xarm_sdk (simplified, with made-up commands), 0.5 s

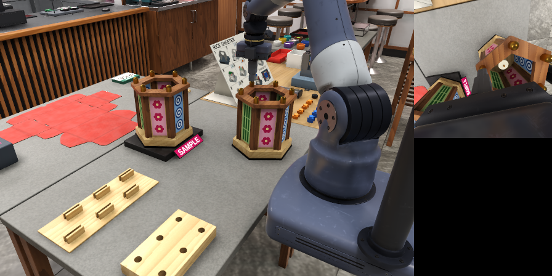R 451 -360 239, 0 -1 -100, -99 -12 0, 0. Base. Camera -20 666 628, 47 -73 -49, -84 -54 -1
arm.set_servo_cartesian([450.7, -360.4, 239.0, 179.8, -0.3, -83.1])
arm.set_gripper_position(0)
base.move(0.0, 0.0, 0.0)

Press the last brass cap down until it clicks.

arm.set_servo_cartesian([431.6, -342.3, 316.3, 179.7, -0.2, -83.1])
arm.set_gripper_position(387)
